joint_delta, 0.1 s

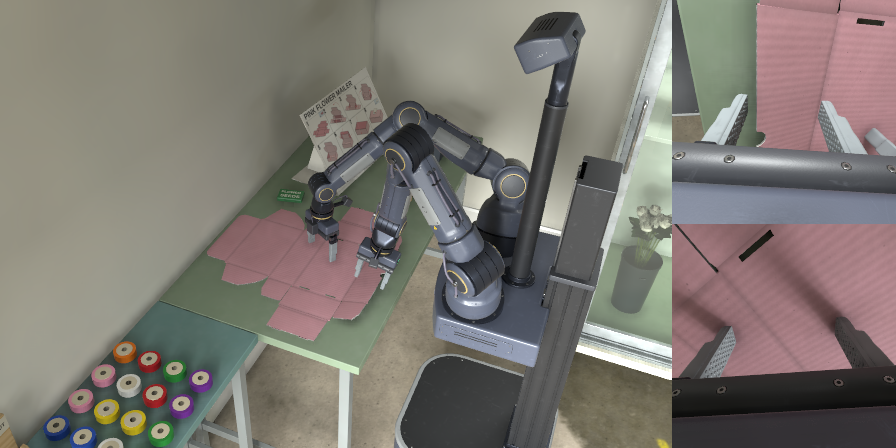R joints -14 68 10 70 -36 55 -17, 554 1 15, 0 0 -100, -86 51 0, 99. L joints -29 41 -10 130 -74 17 2, 360 95 39, 21 -1 -98, 98 -1 21, 70. Torso joints 481. Base. Camera -136 1530 1408, 31 -73 -61, -92 -39 1

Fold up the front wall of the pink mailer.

R499508495506496490506501 L512501452514427460531500 T499 B500500500
